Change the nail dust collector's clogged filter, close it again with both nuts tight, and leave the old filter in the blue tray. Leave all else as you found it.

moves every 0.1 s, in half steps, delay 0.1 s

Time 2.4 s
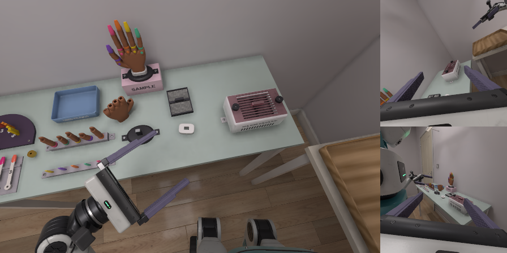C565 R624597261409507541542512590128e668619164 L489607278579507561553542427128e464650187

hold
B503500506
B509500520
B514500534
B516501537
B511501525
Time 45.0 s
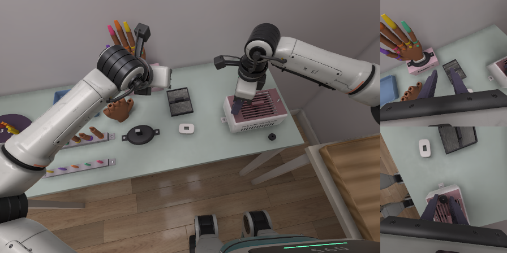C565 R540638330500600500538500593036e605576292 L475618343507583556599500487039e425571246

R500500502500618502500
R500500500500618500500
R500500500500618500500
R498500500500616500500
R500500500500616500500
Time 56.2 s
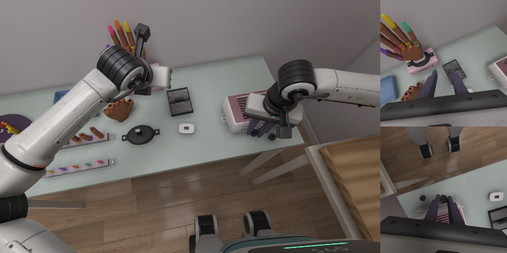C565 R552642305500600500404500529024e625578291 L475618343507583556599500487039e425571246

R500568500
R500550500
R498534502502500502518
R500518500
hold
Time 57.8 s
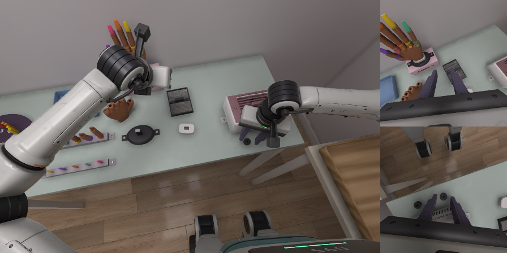C565 R552651305499600500404499529042e626584290 L475618343507583556599500487039e425571246

R503404507504520501500
R503414515507540504520
R507442524513564507500
R507468530516584510500
R509486533517590514500
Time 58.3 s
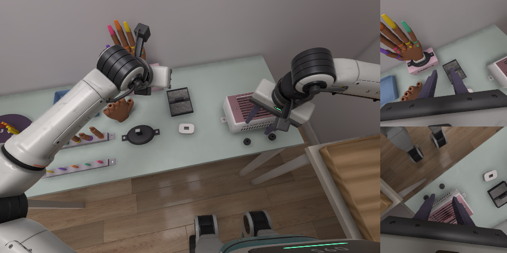C565 R553630309498600509423492563062e628572290 L475618343507583556599500487039e425571246

R509492533516592518500
R509494533515592522500
R509494533515590524500
R507496532516588528500
R507496532515588532500
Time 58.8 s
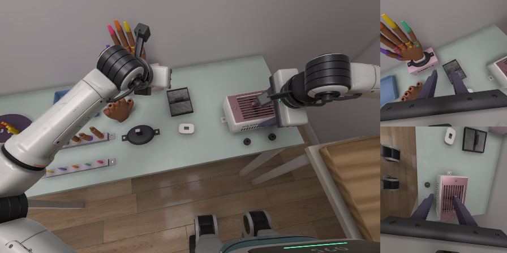C565 R556627318495596528500472596062e633571288 L475618343507583556599500487039e425571246

R509496533514586538500
R509494533513586540500e520506494
R509494533511584543500e520510494
R507492532512582546500e519524496
R509494531511580550500e517530496
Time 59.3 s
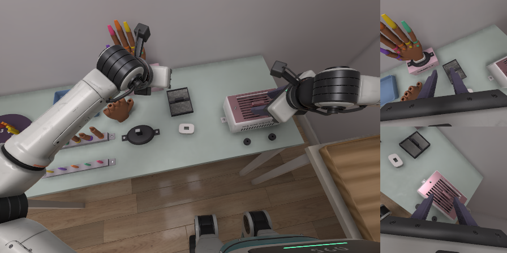C565 R558626327491588547578477558062e638574287 L475617343507583556599500487039e425571246

R508494528509574549500e515524495
R504496517505546530500e509514498
R501498506502514511500
hold
hold
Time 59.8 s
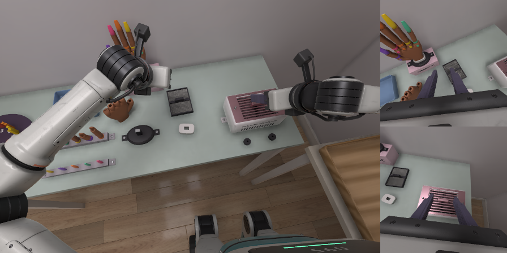C565 R559625332489582556598501518062e641579286 L475618343507583556599500487039e425571246

R501520506500500498500
R499538512
R499544512
R498542510
R499538506
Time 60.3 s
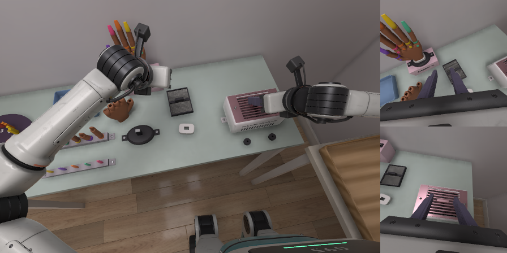C565 R559632334490582557598500518062e641582286 L475618343507583556599500487039e425571246

R499530504
R500516502
hold
hold
R500500500500500500460
R500500500500500500460
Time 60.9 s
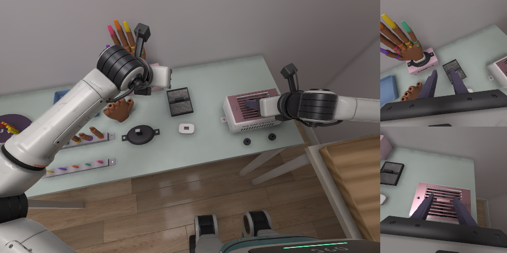C565 R559638335490582557598500518062e640586286 L475618343507583556599500487039e425571246

R500500500500500500460
R500500500500500500460
R500500500500500500490
R500500500500500500490
R500500500500500500490
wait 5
R500486500 L528502496500498500492
R500470500 L557504493500494500500
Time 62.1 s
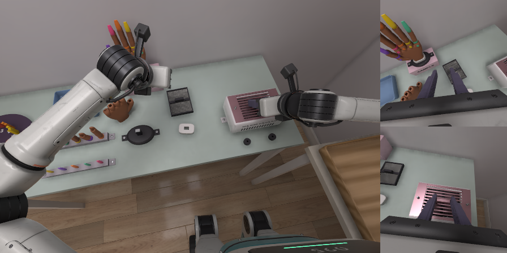C565 R559637335490582556598500518043e640586286 L476618343507583556599500488039e425571246

R502458500 L580504492500492500500
R504454501 L592504490500490500500
R521448507 L597504489500490500500
R545448518 L597504489500490500500e557480558
R568464528 L599504488500490500500
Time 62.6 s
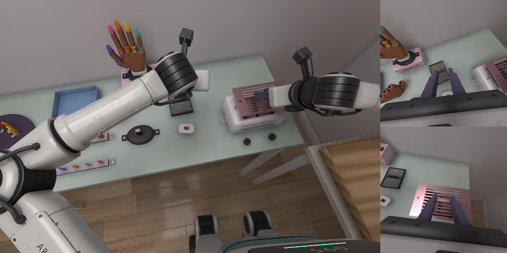C565 R563625336490582556598500518043e642581286 L499619340502583556600500496031e434569258

R587484534 L599504488500490500500
R594496538 L597504489500490500500
R594496538 L597504489500490500500
R592496537e555496457 L597504489500490500500
R592494537 L597504489500490500500
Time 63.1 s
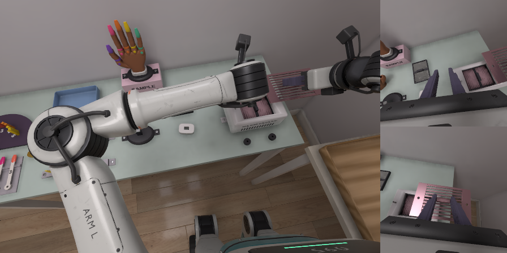C565 R587621345489582556598500519043e659580276 L527620336496583556600500506031e455565274

R592494537 L595504489502490500500
R590496537 L595504489502490500500e599490525
R579496532 L595508489502490498500
R560496524 L589514489502492498500
R534496514 L561528491500494500500
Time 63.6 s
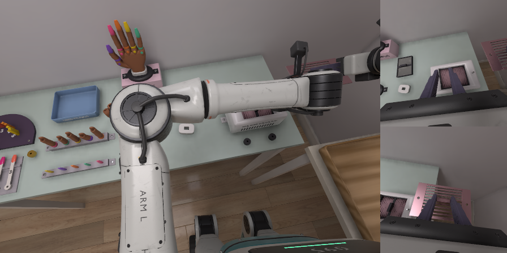C565 R610620354489582556598500519043e670580265 L553622333491582556599500516031e483564282

L531534497
L513522499
L502508498500500498500
L500500500
hold
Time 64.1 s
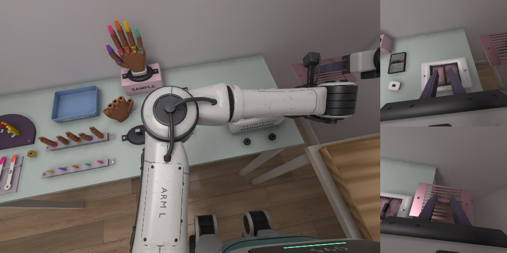C565 R613620355490582556598500518043e671580264 L560627332489582556598500518031e493567283

L500502500
L499522506
L497546512
L499556514
L500556510
L499548506
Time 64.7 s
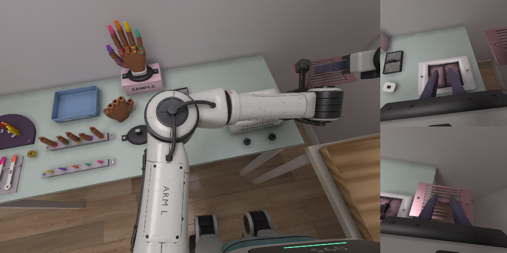C565 R613620355490582556598500518043e671580264 L559635334490582556598500518031e493571283

L499536504
L500520502
hold
hold
L500500500500500500468
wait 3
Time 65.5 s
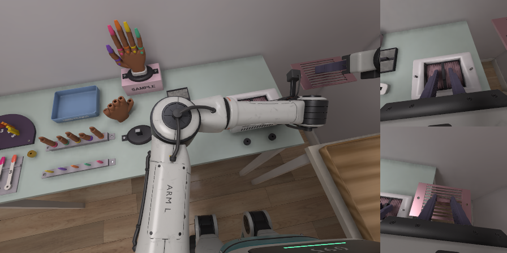C565 R613620355490582556598500518043e671580264 L559644335490582556598500518031e493576284

hold
hold
hold
hold
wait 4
L500480500
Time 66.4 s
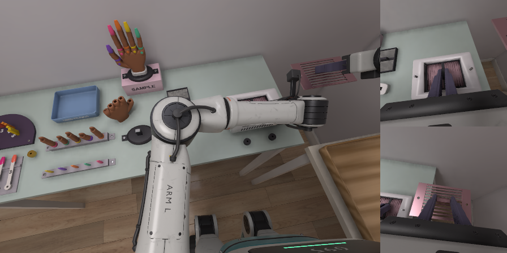C565 R613620355490582556598500518043e671580264 L559644335490582556598500518009e493576284

L500460500
L498450500
L498448500
L494434501
L482426498
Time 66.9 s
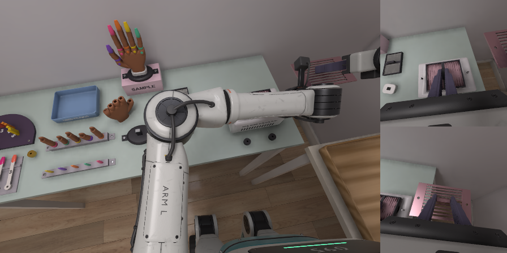C565 R613620355490582556598500518043e671580264 L559632335490582556598500518009e492571283

L448444494
L415470493
L397490493e400486481
L395496492
L397500491500502502500
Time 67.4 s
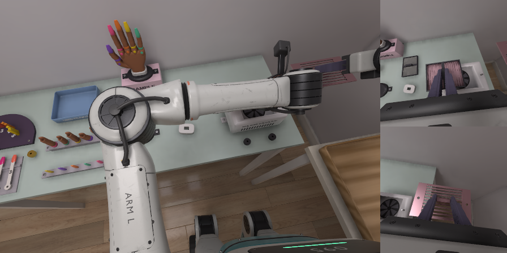C565 R613620355489582556598500519043e671580264 L539621334490582557598499518009e475564281

L397502493
L394502496
L396500499
L397500501
L397500503e423508441
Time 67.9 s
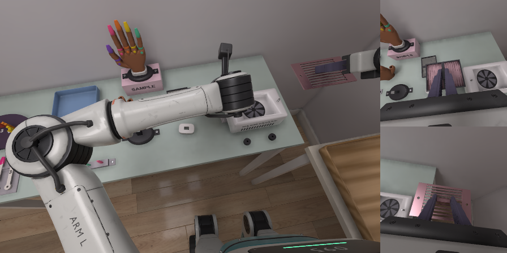C565 R613620355489582556598500519043e671580264 L511621333490582557599500517009e449566270

L396500505500500500500e428508436
L396500505e433512433
L396500507e443514436
L397500509
L397500511
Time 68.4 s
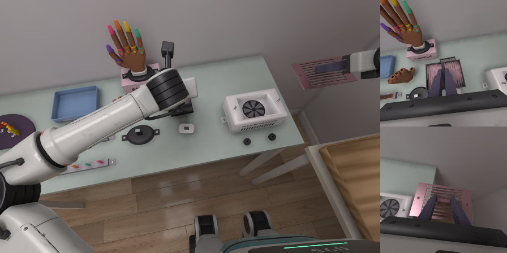C565 R613620355490582556598500518043e671580264 L482621335491582557599500516009e430569253

L397500511500500500500
L396500513
L396498513
L396498513
L397500511500502500500
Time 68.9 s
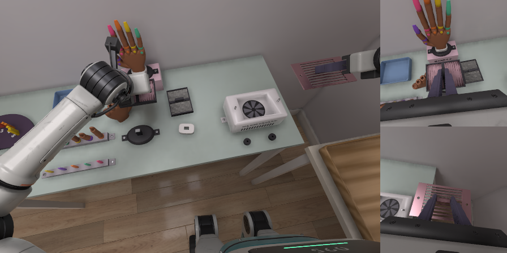C565 R613620355490582556598500518043e671580264 L453621339491582556599500516009e420573239

L397500511e489500469
L397498511
L397498511
L396500513
L396500513
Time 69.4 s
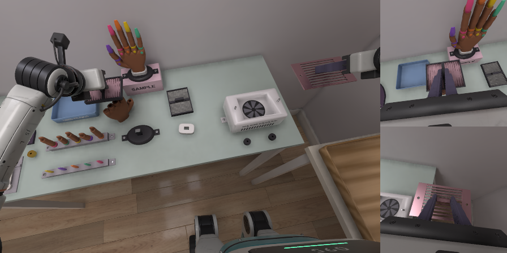C565 R613620355490582556598500518043e671580264 L424622343492582556599499515009e417575231

L399500512
L399500512
L398500514
L403516513
L413532511502502502500
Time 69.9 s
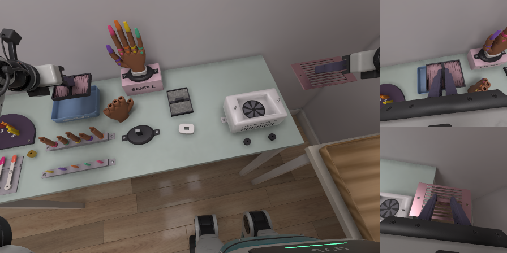C565 R613620355490582557598500518043e671580264 L396622347492582556599499515009e419576235

L439556507
L467574503
L487574501
L498558500
L500532500
